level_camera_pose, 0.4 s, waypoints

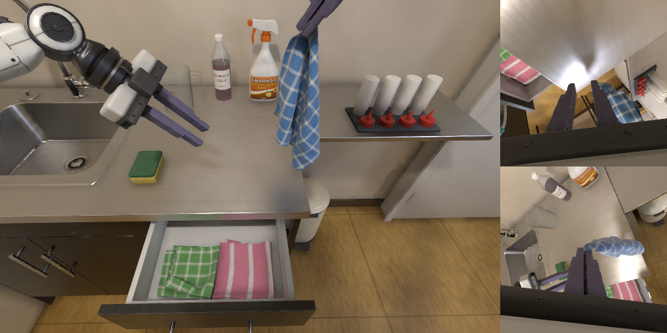R 92 103 413, -35 81 48, 72 56 -42, 2. L -109 301 388, 64 76 10, 27 -35 90, 27. Base. Head 0 46. Camera 1370, 0 72 70, 100 0 0
R523526353465581548572556458002 L473575347564576510527465590027 B500500500 E500500

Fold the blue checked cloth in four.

R523526349456581539579555474000
